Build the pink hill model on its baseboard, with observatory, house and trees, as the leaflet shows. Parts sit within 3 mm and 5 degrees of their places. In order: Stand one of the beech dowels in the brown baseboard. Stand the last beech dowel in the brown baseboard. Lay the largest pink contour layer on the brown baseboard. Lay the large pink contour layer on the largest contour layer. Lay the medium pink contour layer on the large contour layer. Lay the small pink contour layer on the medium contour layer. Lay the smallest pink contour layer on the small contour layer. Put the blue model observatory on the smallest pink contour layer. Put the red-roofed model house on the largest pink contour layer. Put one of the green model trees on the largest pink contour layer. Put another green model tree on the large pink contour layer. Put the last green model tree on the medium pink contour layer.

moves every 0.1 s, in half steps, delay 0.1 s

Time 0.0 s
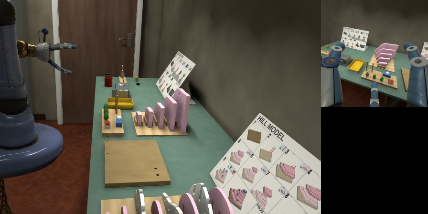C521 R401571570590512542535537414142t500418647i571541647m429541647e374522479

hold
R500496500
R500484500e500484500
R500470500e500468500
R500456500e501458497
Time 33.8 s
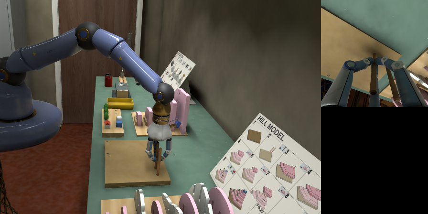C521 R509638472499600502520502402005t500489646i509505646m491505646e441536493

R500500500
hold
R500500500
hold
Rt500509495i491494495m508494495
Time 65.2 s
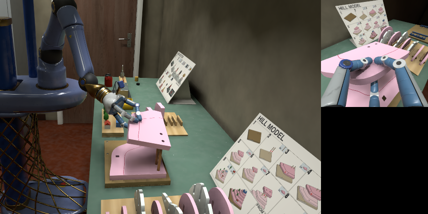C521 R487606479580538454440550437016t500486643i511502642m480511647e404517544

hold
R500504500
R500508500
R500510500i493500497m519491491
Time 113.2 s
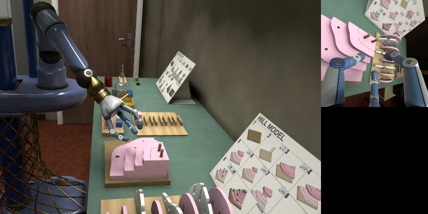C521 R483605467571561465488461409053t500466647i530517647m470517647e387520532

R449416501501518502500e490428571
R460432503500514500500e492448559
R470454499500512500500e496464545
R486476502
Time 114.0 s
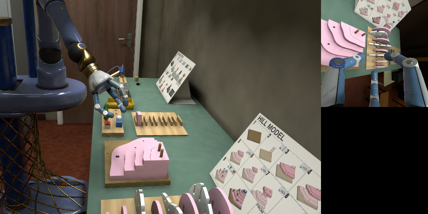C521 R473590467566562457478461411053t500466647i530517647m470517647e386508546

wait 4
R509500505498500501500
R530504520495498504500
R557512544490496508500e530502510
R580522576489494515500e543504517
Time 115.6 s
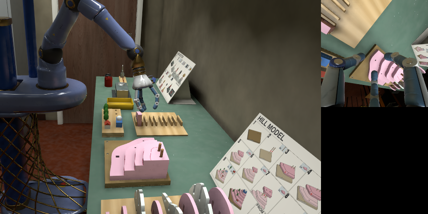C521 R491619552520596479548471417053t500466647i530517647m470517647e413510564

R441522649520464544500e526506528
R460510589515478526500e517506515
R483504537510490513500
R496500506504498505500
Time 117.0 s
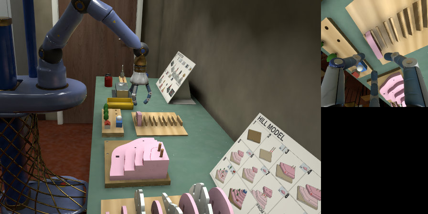C521 R482622574501600491567493426053t500466647i530517647m470517647e417511568

R501544497t500505499i494496499m506497499
R502558495t500502500i498499500m502499500
R502560495t500503499i496498499m504498499
R502556495499500498500t500507498i492495497m509495497
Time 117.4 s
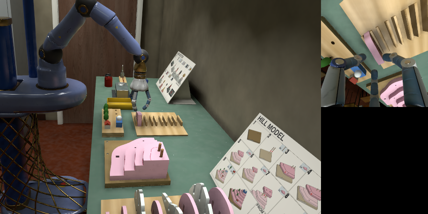C521 R483633573501600491567493426045t500469646i526515646m474515646e422516567

R503546497t500504500i497498500m504498500
R501528497t500507501i494497501m506497501
Rt500508502i493496502m506497502
Rt500501499i497498499m503498499
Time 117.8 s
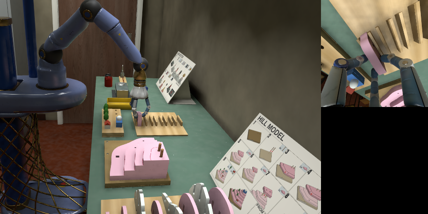C521 R483639573502600491567492426030t500477647i520512647m481511647e426519567

Rt500506497i491495495m510494495
Rt500510495i485491492m515492492
Ri485492493m514493493
Rt500509496i484491492m512497495
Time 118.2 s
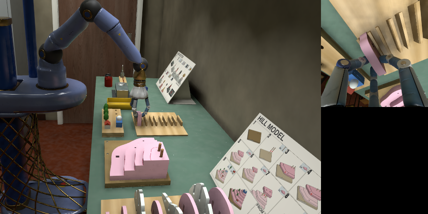C521 R483639573502600491567492426020t500482644i519511646m487504643e425519567

Rt500507497i483490491m509501497
hold
Ri484489492m509502497
Ri485489492m509502497
Rm509503497
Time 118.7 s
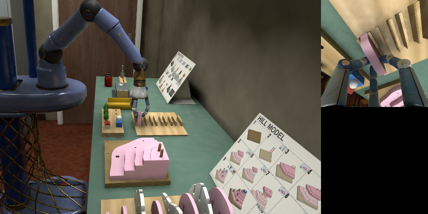C521 R483639573502600491567492426019t500483644i519511646m487504643e425519567

hold
hold
Rm509504498
hold
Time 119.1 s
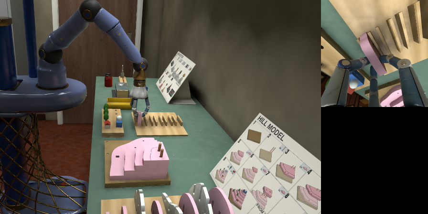C521 R483639573502600491567492426019t500483644i519511646m488505643e425519567

R499500503
Rt501505498i484488491m510504497
Rt500506497i484491492m509497495
hold
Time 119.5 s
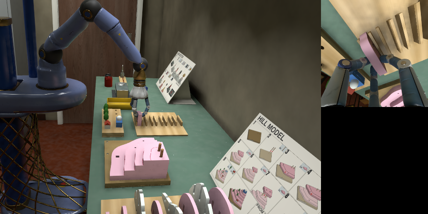C521 R483639573502600491567492426019t500483644i519511646m488505643e426519567

hold
R500478500i484490492
R499454498m509499496
R500434496502502495500m509500496e462468496
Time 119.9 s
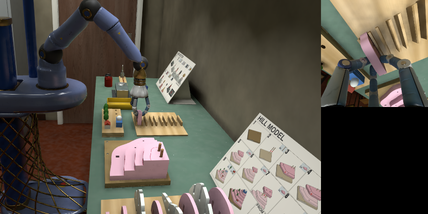C521 R483635573502600491567492426018t500484644i519511646m488503643e423516567

R506428493504502490500e454464493
R512440487507502480500t500505498m509502497e449464490
R516456481510504470500i484489492e450468488
R519474477513504467500
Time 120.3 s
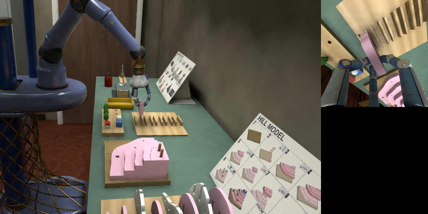C521 R486622570516599495564486424017t500485643i519511646m488502642e413509565

R519482477513504467500m509503497
R521486477512504465500
R519488477512502465500
R519488477512502465500i483489491
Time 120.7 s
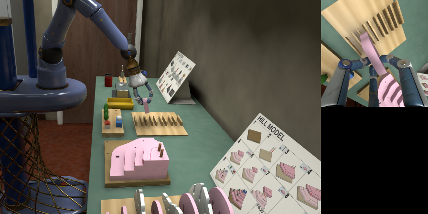C521 R491619566540592502557477421017t500485643i520511646m489502642e405506562

R518488475512504465500m509504497
R519488477512504465500
R519490477512504465500i484489491
R521490477511502463500
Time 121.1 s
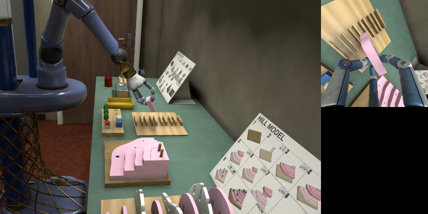C521 R495616561561579508548471417017t500485643i520511646m489503642e401507555

R521490477513504462500m509505497
R520490479514504464500t500504498
R520490479512504465500e494532453
R520490479511502463500e498538453
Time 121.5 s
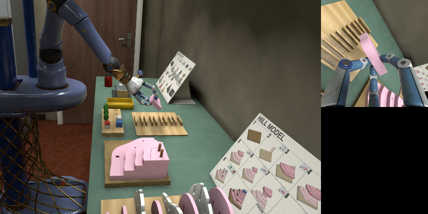C521 R500613556579560511537467413017t500485643i520511646m489503642e398513545

R522490478511502463500e498546447
R521490477512504465500
R521490477512504465500i482489491m509505498
R520492479512504465500
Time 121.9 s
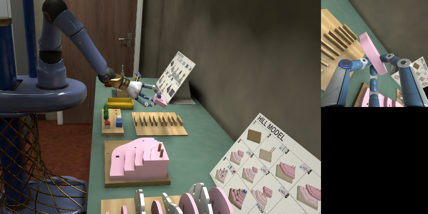C521 R505610552592537513526465410017t500485643i520511646m489503642e397523534

R520492479512504465500
R517494483509502473500
R513494488506502478500i483491491m507499496
hold
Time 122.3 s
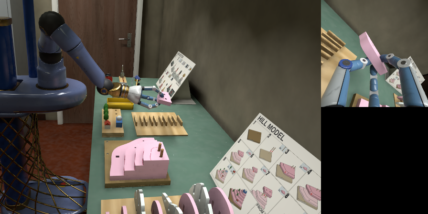C521 R508608548598517512518467407017t500485643i521511646m489503642e398534526

R502500499
Ri484490492
Rm508502497
hold
